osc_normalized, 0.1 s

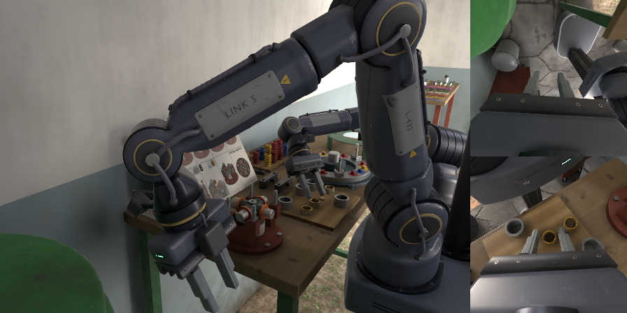R 350 -112 906, -61 35 -71, 49 87 1, 39. L 231 512 1026, -29 -20 -94, -3 -98 21, 36. Base. Camera -25 840 1375, 54 -77 -34, -82 -58 1

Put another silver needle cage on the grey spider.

[0.001, -0.005, -0.037, 0.000, 0.000, 0.000, 0.29, 0.000, 0.000, 0.000, 0.000, 0.000, 0.000, 0.34, 0.000, 0.000, 0.000]
